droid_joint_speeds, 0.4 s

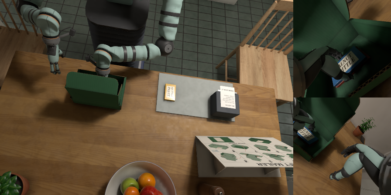R joints 27 37 -19 131 72 -129 92, 430 -201 135, -8 1 -100, 100 -2 -8, 68, tips 13 -1 104, 18 80 106, 3 79 105. L joints 48 14 -56 92 39 -104 101, 485 -22 27, 0 0 -100, -100 1 0, 58, tips 12 -4 105, 18 -75 105, 3 -75 106. Torso joints 232. Base. Camera 849 133 977, -35 8 -93, -11 99 12

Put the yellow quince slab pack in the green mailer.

[0.00, 0.00, 0.00, 0.00, 0.00, 0.00, 0.00, 0.16, 0.000, 0.000, 0.000, 0.000, 0.000, 0.000, 0.000, 0.000, 0.000, 0.03, 0.04, 0.24, 0.48, 0.40, -0.60, 0.02, 0.18, 0.000, 0.011, 0.000, 0.000, -0.011, 0.000, 0.000, -0.012, 0.000, 0.001, 0.000, 0.000, 0.000]
